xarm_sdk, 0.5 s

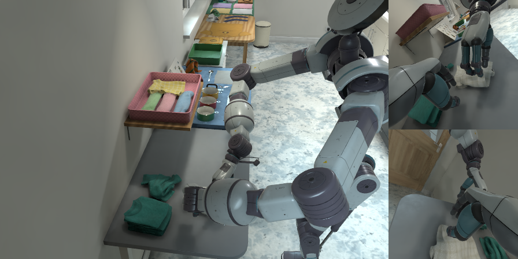R 523 251 839, 19 25 -95, 49 82 31, 34, tips 21 31 153, 30 86 154, 6 85 154. L 617 332 854, 3 -15 -99, -38 91 -15, 34, tips 21 -31 154, 30 -85 155, 6 -85 154. Base. Camera 456 1285 1892, 13 -82 -56, -99 -15 -1
right.set_servo_cartesian([523.1, 250.6, 839.1, 162.0, 1.8, 148.5])
right.set_gripper_position(246)
right.move_thumb(21.1, 30.5, 152.9)
right.move_index(29.7, 85.6, 154.4)
right.move_middle(5.7, 85.3, 154.1)
left.set_servo_cartesian([617.3, 331.8, 853.5, -171.4, -1.7, -157.6])
left.set_gripper_position(244)
left.move_thumb(21.4, -30.7, 153.6)
left.move_index(29.8, -85.1, 154.6)
left.move_middle(5.6, -85.4, 154.4)
base.move(0.0, 0.0, 0.0)

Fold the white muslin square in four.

right.set_servo_cartesian([532.0, 260.4, 826.3, 174.0, 1.3, 163.5])
right.set_gripper_position(243)
right.move_thumb(21.0, 30.5, 152.8)
right.move_index(29.0, 85.2, 154.4)
right.move_middle(5.7, 85.7, 154.2)
left.set_servo_cartesian([634.8, 292.1, 837.4, -174.6, -0.6, -167.8])
left.move_thumb(21.5, -30.6, 152.9)
left.move_index(29.7, -85.4, 154.5)
left.move_middle(5.6, -85.3, 154.5)
base.move(-0.1, 0.0, 0.0)
